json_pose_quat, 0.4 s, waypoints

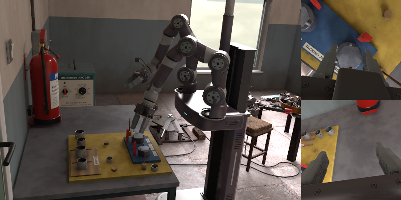R 401 -242 232, 83 20 -52, 13 -98 -17, 94. L 406 81 97, 40 23 -89, 50 -87 0, 52. Base. Camera 740 1513 760, -25 -91 -33, -97 25 5
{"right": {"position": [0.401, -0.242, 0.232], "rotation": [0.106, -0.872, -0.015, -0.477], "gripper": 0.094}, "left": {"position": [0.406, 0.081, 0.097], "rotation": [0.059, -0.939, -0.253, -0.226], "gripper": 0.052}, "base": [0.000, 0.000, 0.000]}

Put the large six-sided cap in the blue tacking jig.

{"right": {"position": [0.402, -0.242, 0.232], "rotation": [0.106, -0.873, -0.020, -0.476]}, "left": {"position": [0.404, 0.082, 0.089], "rotation": [0.059, -0.940, -0.252, -0.225], "gripper": 0.044}, "base": [0.000, 0.000, -0.001]}
